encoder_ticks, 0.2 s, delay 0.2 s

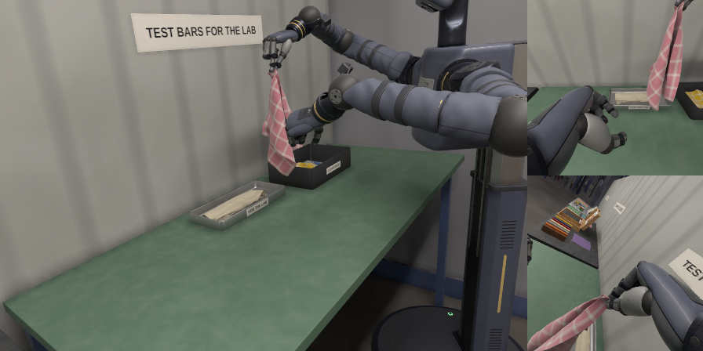R joints 120 41 -90 105 88 -50 34, 551 -36 477, 30 25 -92, 70 59 39, 0, tips 14 39 126, 17 52 126, 7 45 62, -10 43 56, -22 42 51. L joints 70 79 -61 124 98 -43 36, 470 195 302, -4 -60 -80, -96 25 -14, 16, tips 15 -25 125, 15 -68 126, 6 -43 74, -10 -41 66, -22 -39 60. Torso joints 724. Base. Camera 479 1152 530, 10 -94 -31, -99 -8 -9
3415,2519,1029,3241,3044,1475,2440,0,14,39,126,17,52,126,7,45,62,-10,43,56,-22,42,51,2839,2950,1349,3456,3167,1557,2462,16,15,-25,125,15,-68,126,6,-43,74,-10,-41,66,-22,-39,60,724,0,0,2048

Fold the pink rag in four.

3415,2520,1029,3242,3044,1475,2440,0,15,55,121,19,37,120,7,45,63,-10,43,56,-21,41,51,2840,2949,1349,3457,3165,1556,2465,16,15,-25,124,15,-68,126,6,-43,74,-10,-40,66,-21,-39,60,724,0,0,2164
